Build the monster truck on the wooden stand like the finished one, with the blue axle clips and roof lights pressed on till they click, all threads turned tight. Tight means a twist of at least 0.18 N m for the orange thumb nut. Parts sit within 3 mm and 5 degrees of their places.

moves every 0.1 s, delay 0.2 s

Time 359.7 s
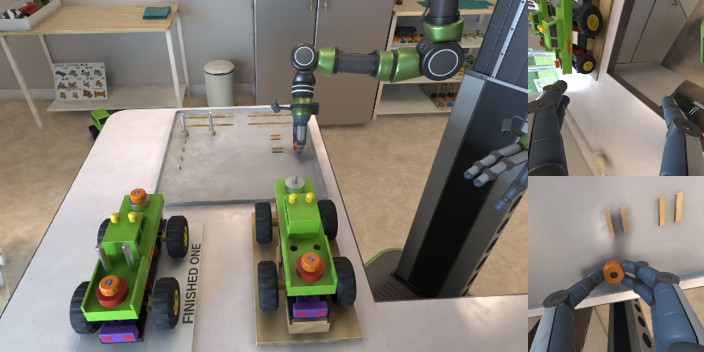C539 R525652480500600503504497600020t500476645i512515646m488513646e611591492 L607617389434572477568569524126t500575645i512426647m488426647e712577425

R493467445499490500500t500511497i500491497m500492497
R493467445499490500500t500512497i500490497m500491497
R493467445499490500500
R494467445499490500500i500490496
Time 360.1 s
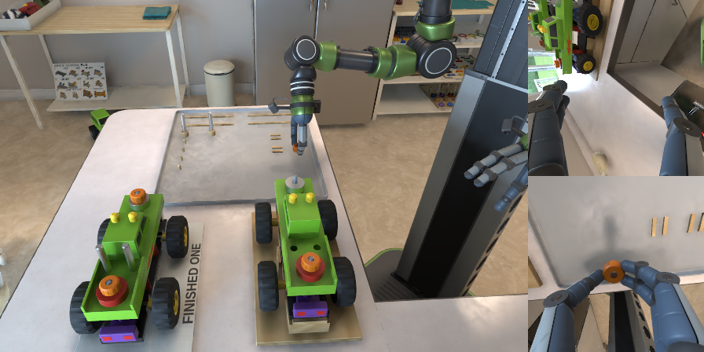C539 R523642464500600503493497600020t500476645i512515646m488512646e607592496 L607617389434572477568569524126t500575645i512426647m488426647e712577425

R494468445499491500500
R494468445499491500500
R494467446499491500500
R494467446499490500500
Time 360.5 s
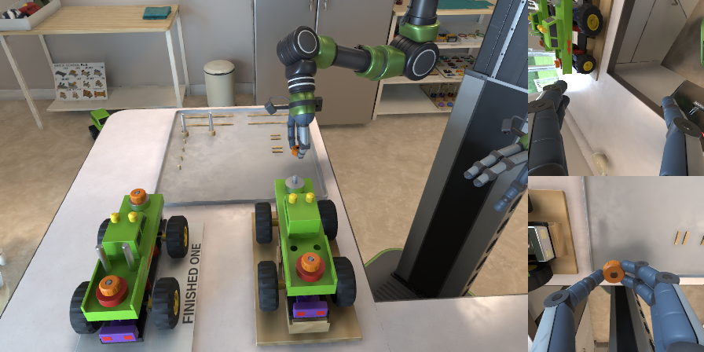C539 R521630444499600503482497598020t500477645i512515646m488513647e596593495 L607617389435572477568569524126t500575645i512426647m488426647e712577425

R493467446499490500500t500510497i500491497m500492497
R493468446500490500500t500508498i500493498m500494498
R494470446500490500500
R495475448500491500500
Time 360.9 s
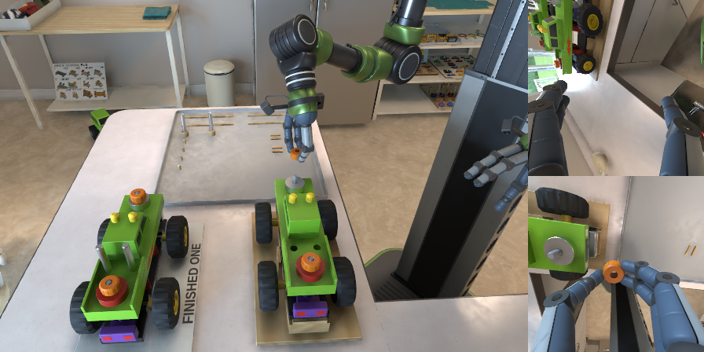C539 R518618422499600503469497595020t500477645i512515646m488513647e579592484 L607618389435572477568569524126t500575645i512426647m488426647e712577425

R496492460499493500500
R498508475499496500500
R500513490499498500500
hold
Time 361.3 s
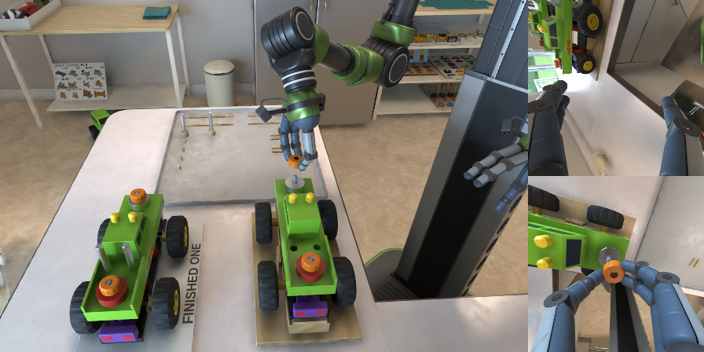C539 R516613408498600503461497592020t500476645i512515647m488513647e571589475 L607618388435572477568569524126t500575645i512426647m488426647e712577425

hold
R500500501
hold
hold
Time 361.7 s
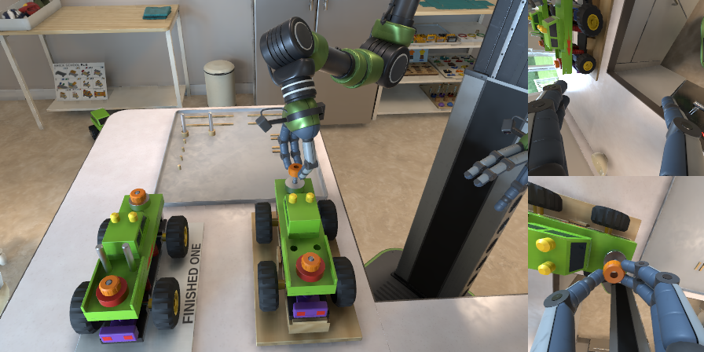C539 R516615406498600502459497591020t500476645i512515647m488513647e571589474 L607617389434572477568569524126t500575645i512426647m488426647e712577425

hold
hold
hold
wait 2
R502499502
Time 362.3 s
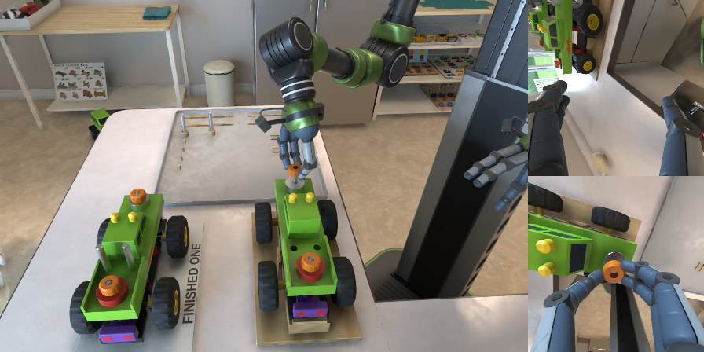C539 R516616406498600502459497591020t500476645i512515647m488513647e571589474 L607618389435572477568569524126t500575645i512426647m488426647e712577425

hold
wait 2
R501501502501500500500
R501502503503500500500
R501503503
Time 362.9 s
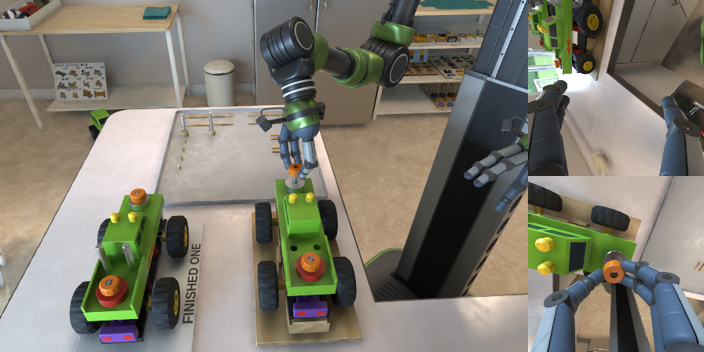C539 R516616406498600502459497591020t500476645i512515647m488513647e571589475 L607618389435572477568569524126t500575645i512426647m488426647e712577425

R501503502502500500500
R501504501
R501505501
R501506501
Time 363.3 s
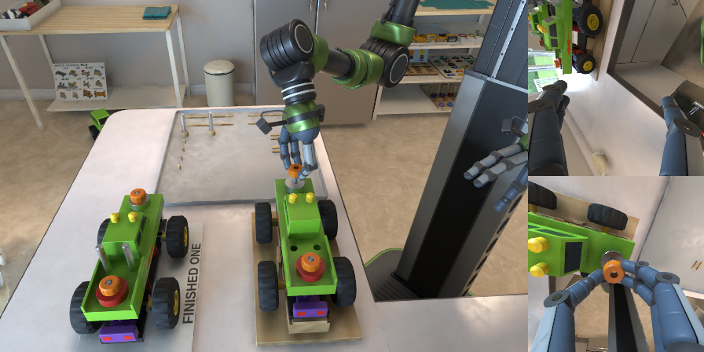C539 R516617407498600505459494591020t500476645i512515647m488513647e571589474 L607618389435572477568569524126t500575645i512426647m488426647e712577425

R501506501
hold
R501502502m500493497
Ri500492497
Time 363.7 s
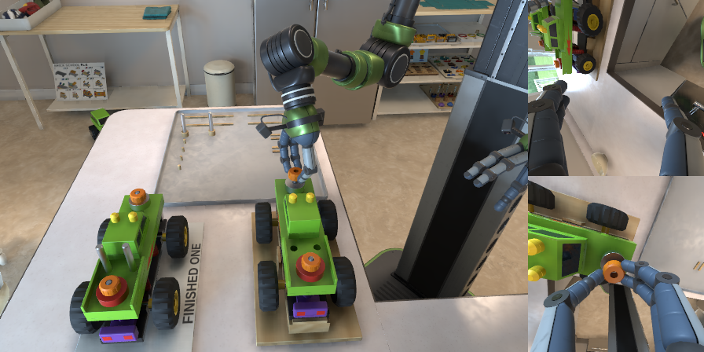C539 R516619407498600505459494591020t500477645i512515647m488512647e571589475 L607618389435572477568569524126t500575645i512426647m488426647e712577425

Rm500494498
hold
Rm500495498
Rt500509497i500491496m500494497
R501500501500503500500t500515495i500487495m500490496
R500500498499516500500t500527488i500478490m500480491
R500500495498531500500t500532484i500474487m500476488
R499500496498542500500t500529486m500477489
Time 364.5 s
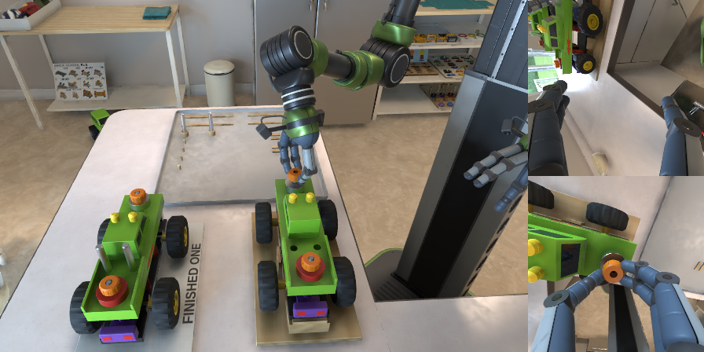C539 R516619407499600505460495592019t500477645i512515646m488511646e571589475 L607618388435572477568569524126t500575645i512426647m488426647e712577425

R499499497499546501500t500532483i500471485m500474486
R499499497499547501500t500535480i500467482m500471483
R498499498499545501500t500529485i500474487m500477488
R498499498499535501500t500510497i500490497m500492497
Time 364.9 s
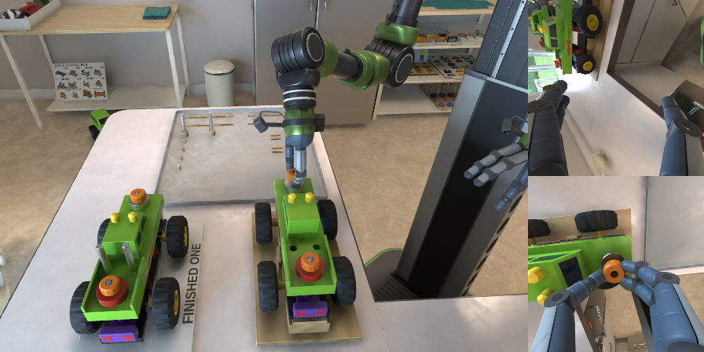C539 R516619406501600505502495600017t500479644i512515646m488511646e575591477 L607617389434572477568569524126t500575645i512426647m488426647e712577425

Rt500499500i500501500m500501500
R500500499500487500500t500498500i500502500m500502500
R501500500500457500500t500497500i500502500m500502500
R501500500499436500500t500496500i500503500m500503500
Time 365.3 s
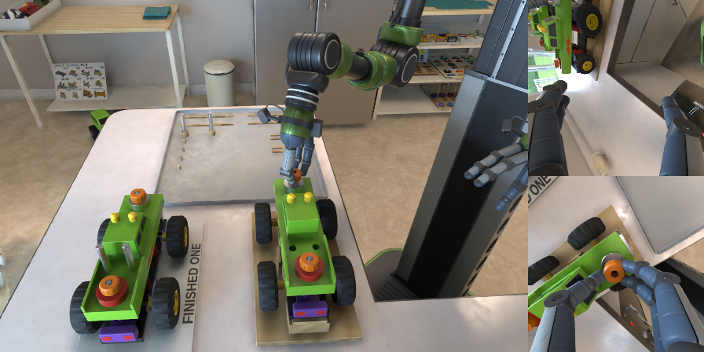C539 R516619406502600504545496589020t500478644i512516647m488513646e578591479 L607618389434572477568569524126t500575645i512426647m488426647e712577425

R500499500498428500500t500497500
R501499499498426499500t500501500i500501499m500502500
R501498500498429499500t500501501i500499499
R501498500499447499500t500502501i500498500
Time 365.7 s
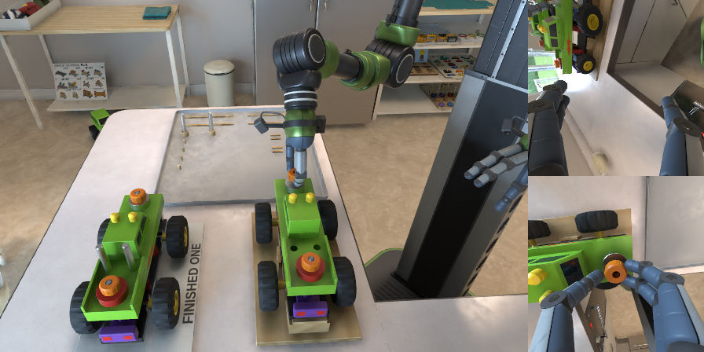C539 R516620406500600505485495599027t500474644i512521647m488516646e574590476 L607618389434572477568569524126t500575645i512426647m488426647e712577425

R501498500499472499500t500502501i500500501
R501499499499505500500t500503501i500501500
R501499499500531500500t500504501
R500499500500546500500t500505498i500493498m500494498
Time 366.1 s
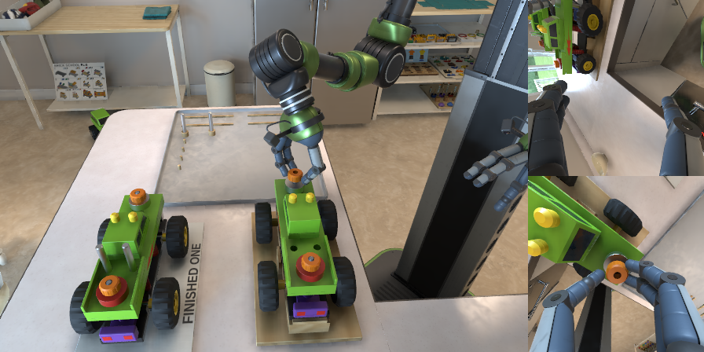C539 R516620406498600503428496569026t500476645i512521647m488518647e567587471 L607618389435572477568569524126t500575645i512426647m488426647e712577425

R500499500500551500500t500513495i500486496m500487496
R500499500499553500500t500501500i500498500m500501500
R500499500500553501500t500500501
R500499500500553501500t500500501
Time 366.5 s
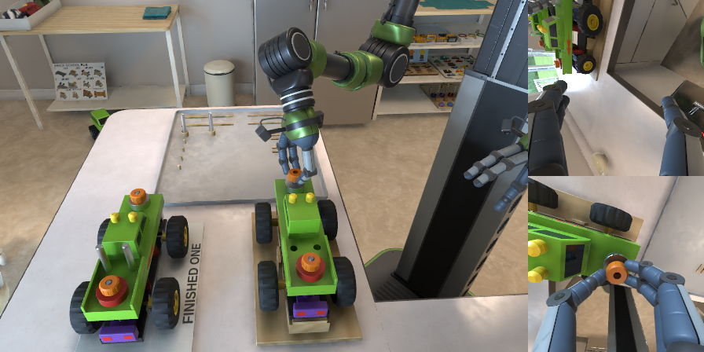C539 R516620406500600504465496594021t500480644i512519646m488517646e571589475 L607618389435572477568569524126t500575645i512426647m488426647e712577425

R500500500500551501500t500496501i500504500m500507500
R500500500499539501500t500494500i500506500
hold
R501499501500487500500t500498500i500503500m500502500
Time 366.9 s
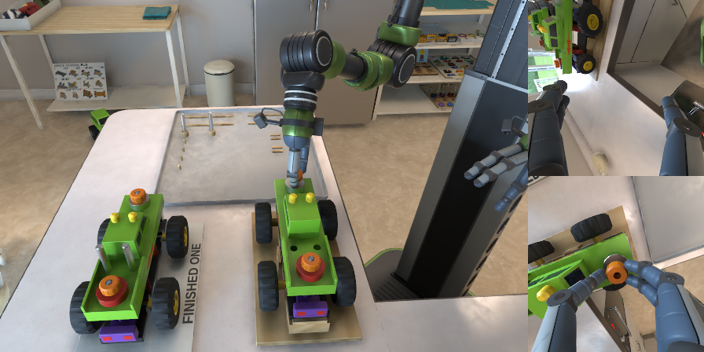C539 R516620405502600504535496594028t500477646i512521647m488522647e578591479 L607618389435572477568569524126t500575645i512426647m488426647e712577425

R502499501500457500500
R502499501500436500500t500501500i500499500
R502500501499429500500i500499500
R502499500499427499500
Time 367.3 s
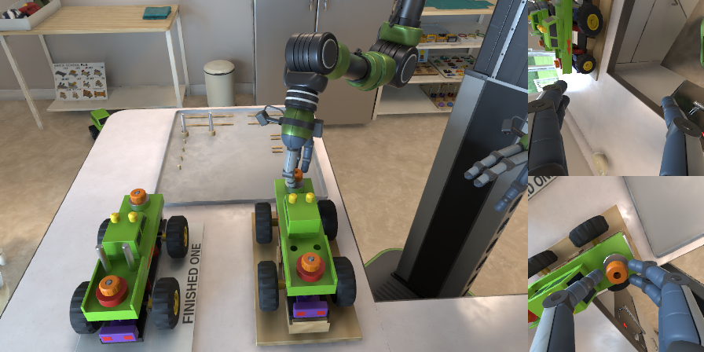C539 R516620406501600504526496596035t500474646i512525647m488525647e577591478 L607618389434572477568569524126t500575645i512426647m488426647e712577425

R501499501499431499500t500505500i500496500m500496500
R501498500499449499500t500506500i500495500m500495500
Ri500495500m500495500
R501499500500506500500t500505498i500496499m500497499
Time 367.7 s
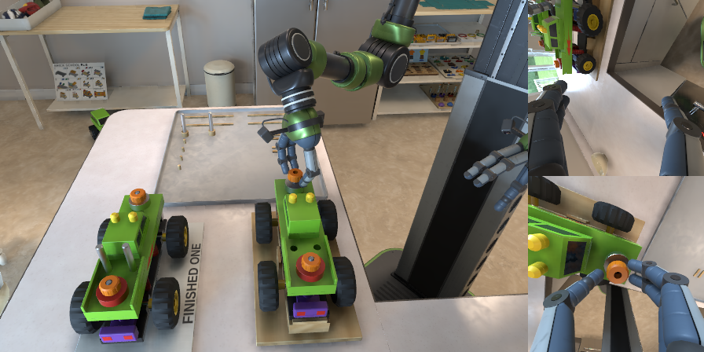C539 R516620406498600503444496583032t500475646i512524647m488525647e569589473 L607618389435572477568569524126t500575645i512426647m488426647e712577425

R501500501500532500500t500501500i500497500m500498500
R501500501500547500500m500498500
R500499501500553500500
R500500500500554500500i500497499m500497500
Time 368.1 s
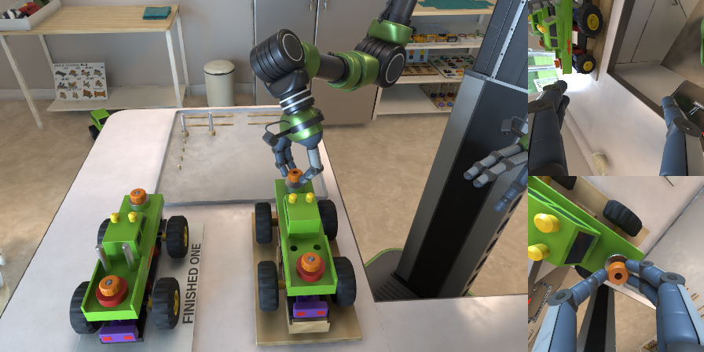C539 R516620405498600503437496578023t500480645i512521647m488521646e568588472 L607618389435572477568569524126t500575645i512426647m488426647e712577425

R499500500500554501500m500498500
R500500500500553501500t500501499m500499500
R500499500500551501500t500497499i500502499m500503499
R500499500499539501500t500494499i500505499m500506499
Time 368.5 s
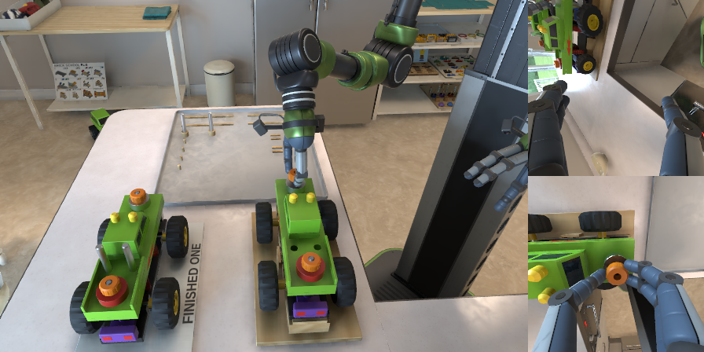C539 R516620405501600504497496600023t500479646i512519647m488519647e575590477 L607618389435572477568569524126t500575645i512426647m488426647e712577425

R500499500499525501500t500494499i500506499m500507499
R500499501500512501500t500497500i500504500m500504500
Rm500501501
hold
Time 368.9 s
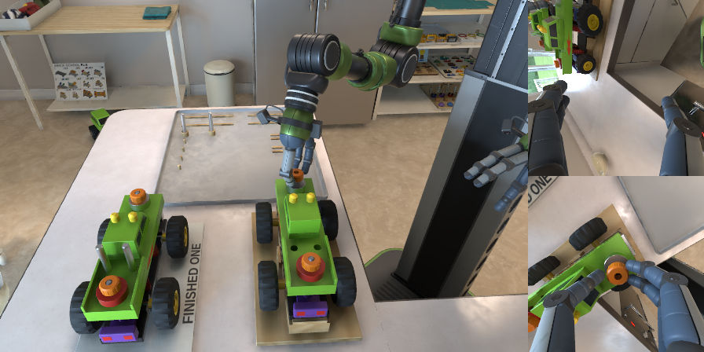C539 R516620405502600503545496589032t500474645i512523646m488524646e578591479 L607618389435572477568569524126t500575645i512426647m488426647e712577425

Rm500499500
hold
R501500501500496500500
R502500501500476500500
R502500501500452500500
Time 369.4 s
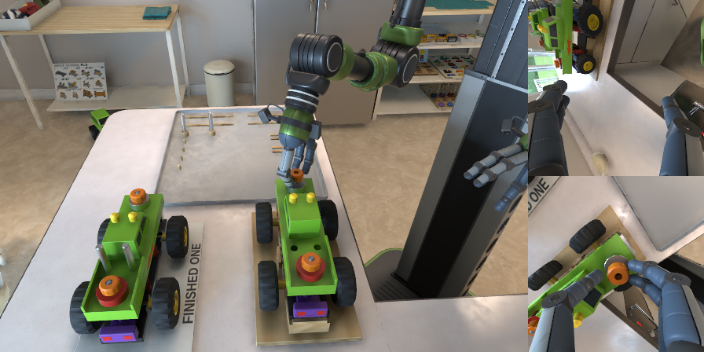C539 R516620405502600503549496587034t500474645i512525646m488525647e579591479 L607618389435572477568569524126t500575645i512426647m488426647e712577425

R502500500499435500500
R502500500499429500500
R502499500499427499500
R501499500499431499500t500503500i500497500m500496500
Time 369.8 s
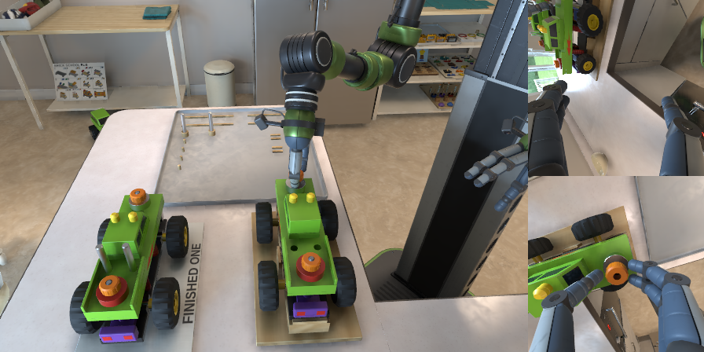C539 R516620406500600505506495600034t500474645i512525646m488525646e576591478 L607618389434572477568569524126t500575645i512426647m488426647e712577425

R501498500499449499500t500504500i500496500
Rt500504500m500496500
R501499501500507500500t500504500i500496500m500497500
R500500501500532500500t500509497i500494499m500492498
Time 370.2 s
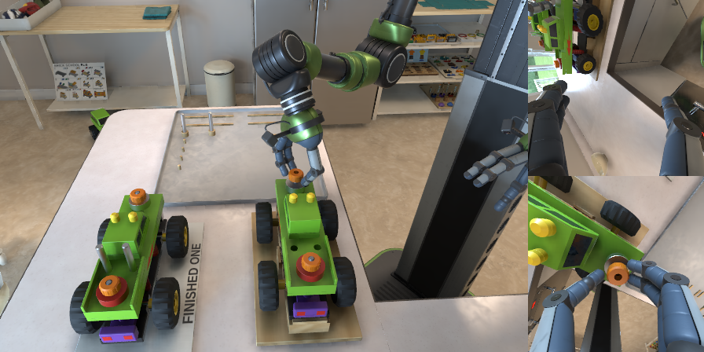C539 R517620405498600503432497573030t500476645i512523646m488522646e568588472 L607618389435572477568569524126t500575645i512426647m488426647e712577425

R500500501500547500500t500522490i500484494m500481493
R500499500500552500500t500531482i500475489m500473488
R500499500500554500500t500525487i500481492m500479491
R499498500500554501500t500520491i500484494m500482493
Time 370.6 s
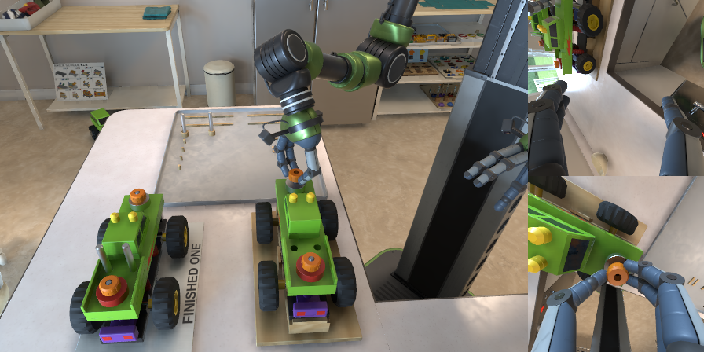C539 R516620405499600503450496587020t500482644i512518645m488519646e570589474 L607618389435572477568569524126t500575645i512426647m488426647e712577425

R500498500500554501500
R500498501499551501500t500515494i500487496m500486495
R500498500499539501500t500506498i500495499m500495499
Rt500499500i500501500m500501500
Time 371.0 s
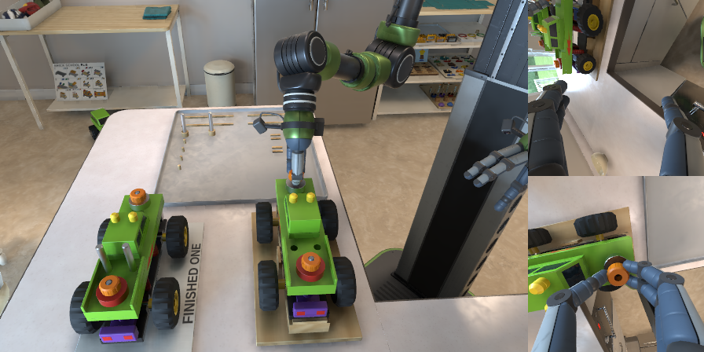C539 R516620405501600505513495599018t500483643i512518645m488518646e576591478 L607618389435572477568569524126t500575645i512426647m488426647e712577425

R501499500500488501500t500498500i500502500m500502500
R502499500500457500500t500498500i500502500m500502500
R502499501500436500500
R502499500499429500500i500501499
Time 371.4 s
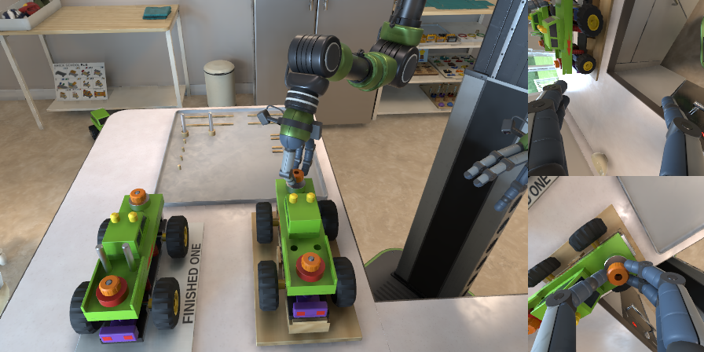C539 R516620405502600503541496591022t500481644i512520646m488520646e578591479 L607618389435572477568569524126t500575645i512426647m488426647e712577425

R502500501499427500500t500500499
R502499501499431499500t500496502i500502501m500498500
R501498501499449499500t500512496i500489497m500488496
R501498500t500528487i500476492m500475490
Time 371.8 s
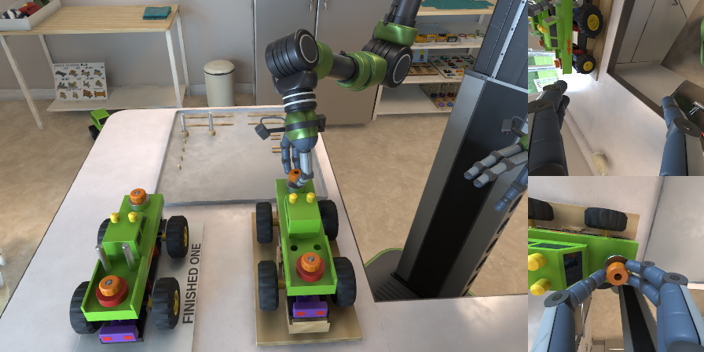C539 R516620405498600504463496593025t500479643i512522645m488521646e572589475 L607618389435572477568569524126t500575645i512426647m488426647e712577425

R500499500500506500500t500538475i500468484m500467483
R500499500500532500500t500534479i500471487m500469485
R500499500500548500500t500532481i500473487
R500498501500553500500t500527486i500477491m500473488
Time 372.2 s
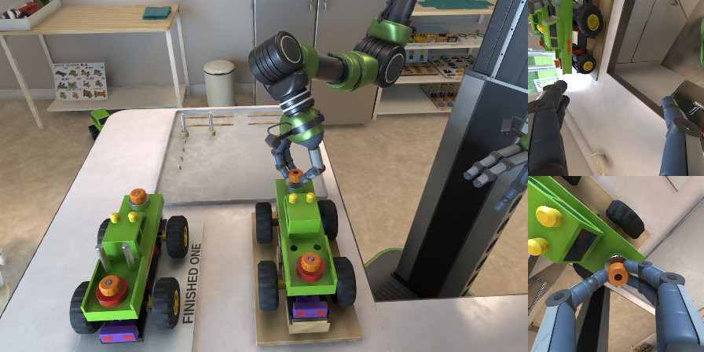C539 R516620405498600503429497570019t500483643i512518645m488519646e567588472 L607618389435572477568569524126t500575645i512426647m488426647e712577425

R500499501499554500500t500522490i500481493m500477491
R500499501499554501500t500524489i500480492m500475490
R500499500499553501500t500527487i500478491m500474489
R500499500500551501500t500522490i500482493m500479492
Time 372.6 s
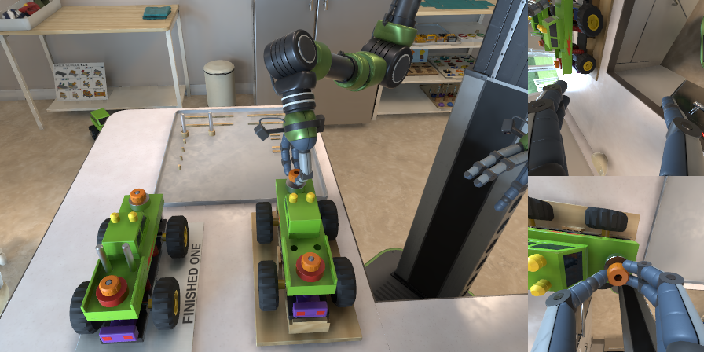C539 R516620405500600504481496598019t500482643i512517645m488519646e573590476 L607618389434572477568569524126t500575645i512426647m488426647e712577425

R500499500499539501500t500508497i500494498m500493498
Rt500499500i500501500m500501500
R501499500500488500500t500498500i500502500m500502500
R502499500501457500500t500498500i500502500m500502500
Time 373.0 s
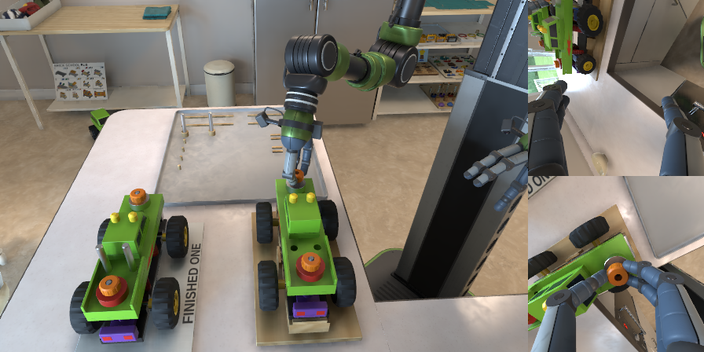C539 R516620405502600504540496592020t500482643i512518645m488519646e578591479 L607618389435572477568569524126t500575645i512426647m488426647e712577425

R502500500500436500500
R502499500499429500500
R502499501499427499500t500501500
R502499501499430499500t500499502i500498501m500497500
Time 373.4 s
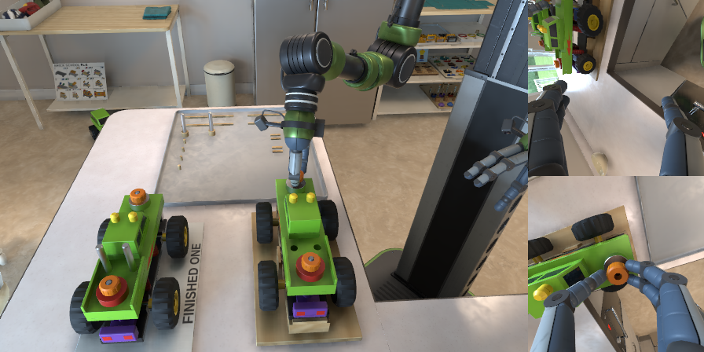C539 R516620405500600505506495600025t500479643i512522646m488522646e576591478 L607618389434572477568569524126t500575645i512426647m488426647e712577425

R501499501499449499500t500495502i500501501m500500501
R501499501499471499500t500512496i500489497m500488496
R501499501500489500500t500529485i500476490m500476489
Rt500537477i500470485m500468484
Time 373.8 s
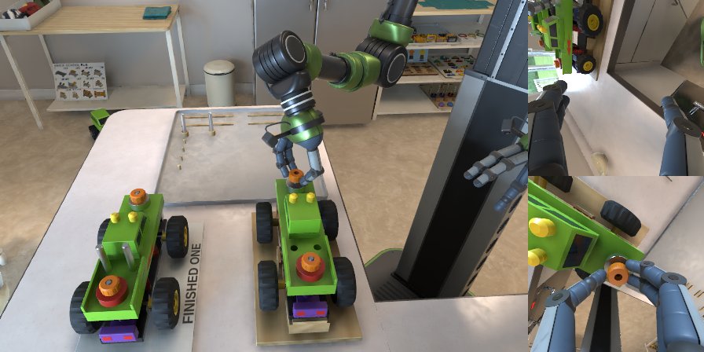C539 R517620405498600503431496573026t500478645i512521647m488521647e568588472 L607618389435572477568569524126t500575645i512426647m488426647e712577425

Rt500530482i500475488m500473487
R501498500500500500500t500526487i500478490m500475489
Rt500520491i500482493m500479492
R500498501500503500500t500517493i500484494m500481493
